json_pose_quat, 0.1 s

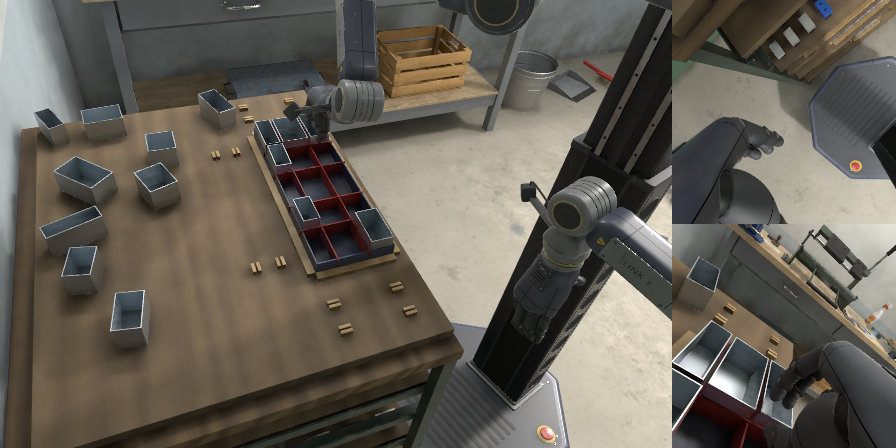R 254 -443 961, -10 -27 -96, -31 -90 29, 20, tips 15 28 124, 24 62 125, 7 63 126, -10 41 60, -21 39 55. L 140 88 880, -60 23 -76, -75 15 64, 96, tips 15 12 123, 21 -106 124, 4 -106 125, -13 -107 122, -28 -104 102. Base. Camera 794 276 1576, -46 -54 -70, -80 60 6
{"right": {"position": [0.254, -0.443, 0.961], "rotation": [0.144, 0.976, -0.163, -0.028], "gripper": 0.020, "thumb": [0.015, 0.028, 0.124], "index": [0.024, 0.062, 0.125], "middle": [0.007, 0.063, 0.126], "ring": [-0.010, 0.041, 0.060], "little": [-0.021, 0.039, 0.055]}, "left": {"position": [0.140, 0.088, 0.880], "rotation": [0.176, 0.582, -0.737, -0.294], "gripper": 0.096, "thumb": [0.015, 0.012, 0.123], "index": [0.021, -0.106, 0.124], "middle": [0.004, -0.106, 0.125], "ring": [-0.013, -0.107, 0.122], "little": [-0.028, -0.104, 0.102]}, "base": [0.000, 0.000, 0.000]}

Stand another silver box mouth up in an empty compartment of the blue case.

{"right": {"position": [0.298, -0.443, 0.970], "rotation": [0.142, 0.979, -0.146, -0.004], "gripper": 0.018, "thumb": [0.015, 0.030, 0.124], "index": [0.024, 0.063, 0.125], "middle": [0.007, 0.064, 0.126], "ring": [-0.010, 0.042, 0.063], "little": [-0.021, 0.040, 0.057]}}
